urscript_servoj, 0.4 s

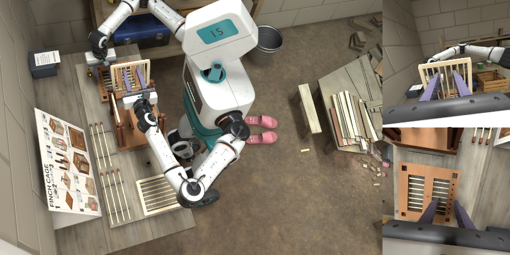R joints 112 58 -115 101 -80 82 130, 460 -320 952, 0 0 -100, 100 -1 0, 50. L joints 98 39 -91 120 -23 12 120, 367 -129 1206, -1 -100 -9, -100 1 0, 42. Torso joints 362. Base. Camera 542 706 2328, -26 -41 -87, -94 32 12
servoj([1.9586, 1.0179, -2.0020, 1.7650, -1.3878, 1.4380, 2.2746]) # right
rq_move(156) # right
servoj([1.7141, 0.6805, -1.5814, 2.0857, -0.4047, 0.2053, 2.1005]) # left
rq_move(172) # left
set_torso([0.362])
set_base([0.000, 0.000, 0.0000])

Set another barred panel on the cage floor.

servoj([1.9589, 1.0184, -2.0020, 1.7658, -1.3883, 1.4377, 2.2750]) # right
servoj([1.5852, 0.6824, -1.5852, 2.0971, -0.4430, 0.1853, 2.0080]) # left
rq_move(192) # left
